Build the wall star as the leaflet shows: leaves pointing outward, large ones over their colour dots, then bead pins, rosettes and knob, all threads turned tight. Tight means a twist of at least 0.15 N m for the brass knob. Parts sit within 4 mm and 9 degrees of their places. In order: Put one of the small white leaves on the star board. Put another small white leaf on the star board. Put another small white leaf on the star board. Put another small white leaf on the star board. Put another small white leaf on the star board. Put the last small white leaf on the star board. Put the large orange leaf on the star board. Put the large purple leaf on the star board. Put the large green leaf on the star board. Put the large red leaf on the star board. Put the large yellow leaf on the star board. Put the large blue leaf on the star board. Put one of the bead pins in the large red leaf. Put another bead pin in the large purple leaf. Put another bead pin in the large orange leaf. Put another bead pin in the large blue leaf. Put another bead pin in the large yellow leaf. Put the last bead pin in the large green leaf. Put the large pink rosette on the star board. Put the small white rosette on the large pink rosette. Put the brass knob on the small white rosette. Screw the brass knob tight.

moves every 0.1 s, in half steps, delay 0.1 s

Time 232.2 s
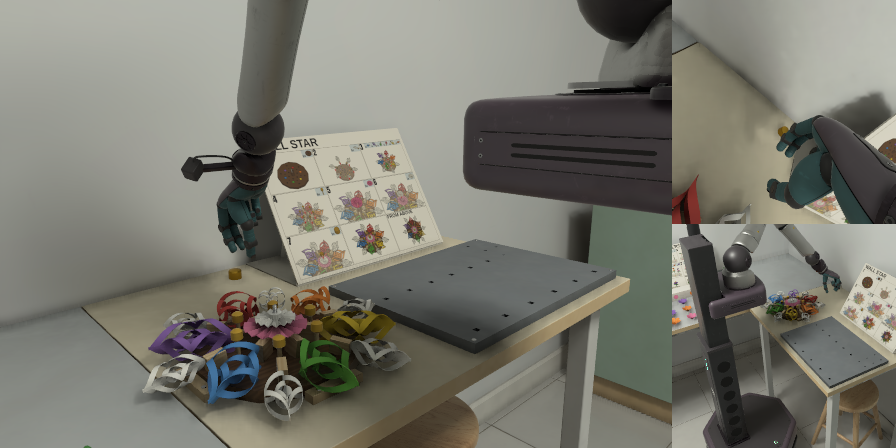C514 R457563480511599507443500582036t515521624i524573625m506572625r490540566l479539559e496443407

R452510646495510510500t500499500
R459524629496508507500m500501501
R472544594498506507500
R482560560499504504500
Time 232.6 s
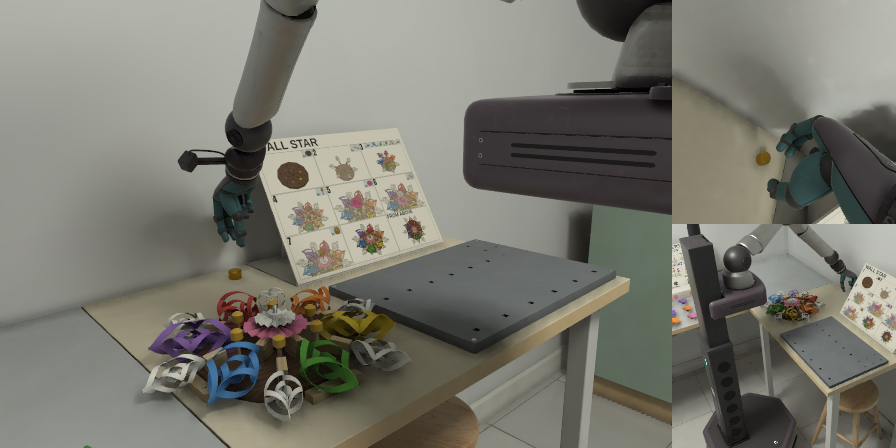C514 R449566501508600504447501585037t515521624i524573625m506573625r490540566l479539559e499453425

R492558528
R497546511
R501526504
hold
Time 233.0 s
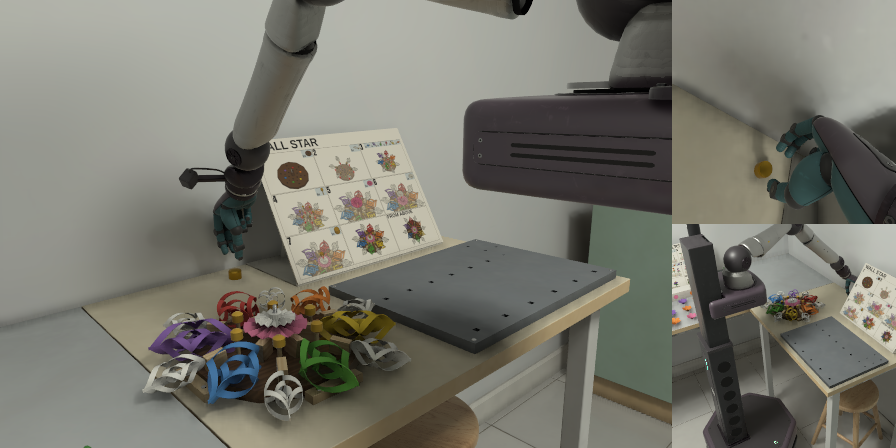C514 R448574505507600504448500585037t515520624i524573625m506573626r490540566l479539559e499461428

hold
hold
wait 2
R504502499
R504506499
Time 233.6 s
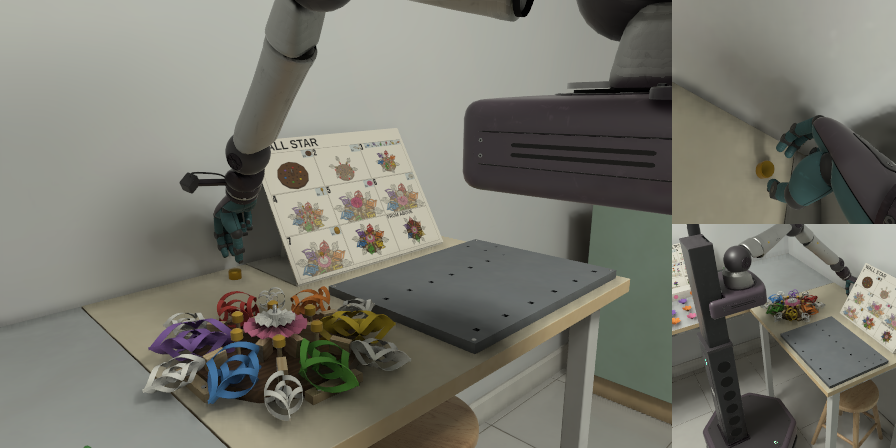C514 R448575505506600504448500585037t515520624i524573625m506573626r490540566l479539559e499462428

R504518499
R502530499
R502540499
R502540499
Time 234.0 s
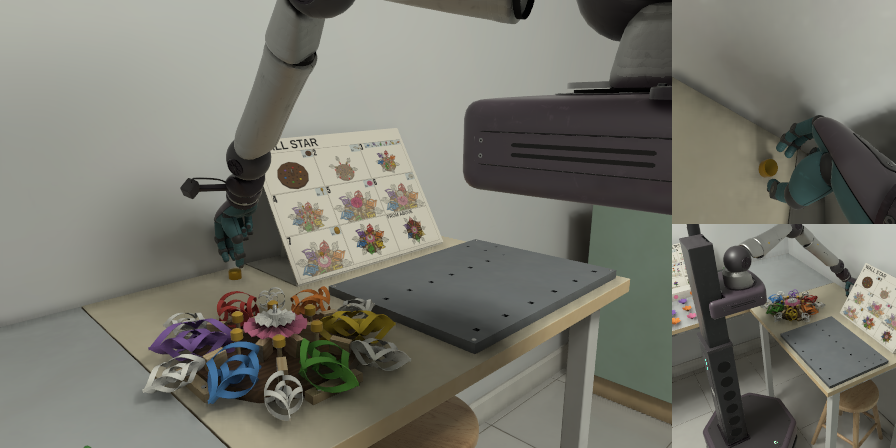C514 R448579505507600504448500585037t515520624i524573625m506573626r490540566l479539559e498466429

R502532499
R502522499501500502500t500505500i500495500m500494500
hold
Rt500505500i500495500m500494500
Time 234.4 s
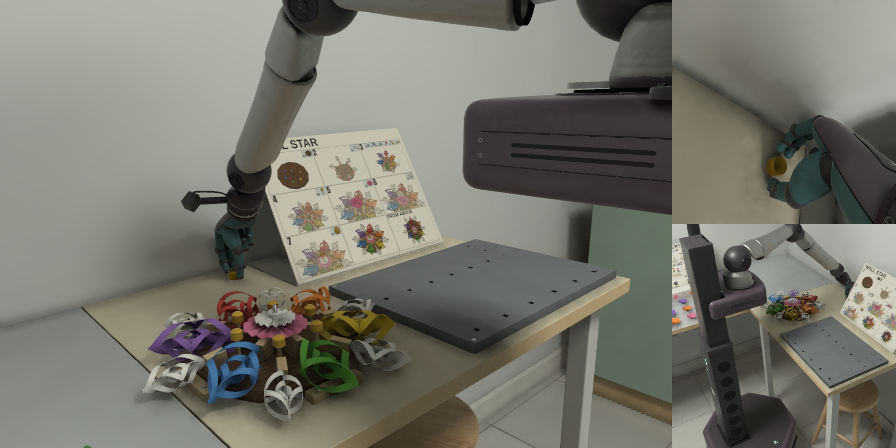C514 R448583505506600504448500585032t515523624i524570625m506570626r490540566l479539559e498469429

Rt500504500i500495500m500494500
Rt500504500i500495500m500494500
Rt500504500i500495500m500494500
Rt500501500i500495500m500499499
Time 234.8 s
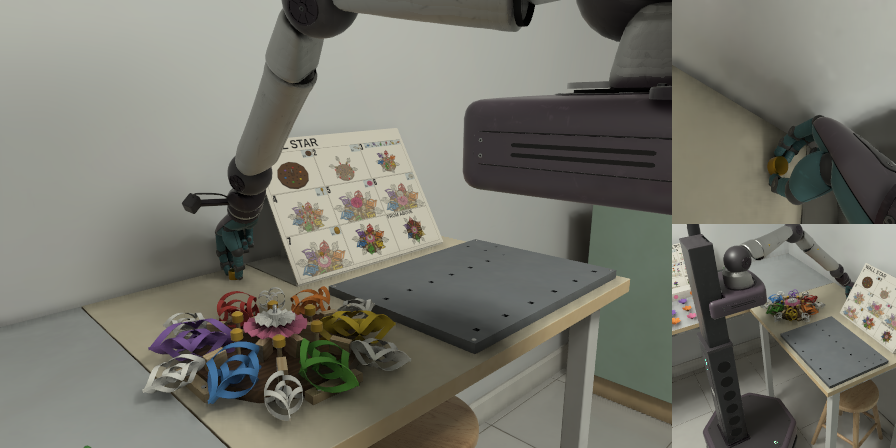C514 R448584505506600504448500585021t515527625i524564625m506563626r490540566l479539559e498470429

Rt500499500i500495500
Rt500505499i499498499m500496498
Rt501513497i499497498m500493498r500500498l500500498
Rr500500497l501500497
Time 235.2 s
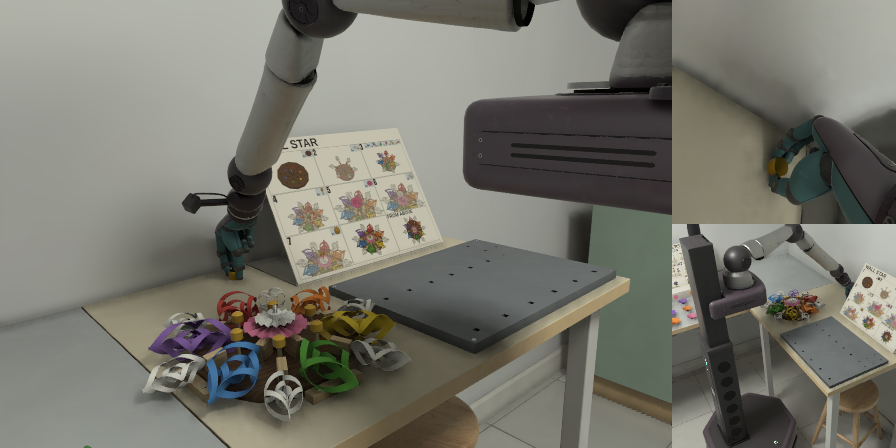C514 R448584505506600504448500585020t515527625i524562625m506562625r490540566l479539559e498470429

R502488499t501514497i499495499m499493498r500500497
R502474499t501514496m499492497r500500497l501501497
R502442499i499494498r500500497
R504410499500498500500r500500497l500500498
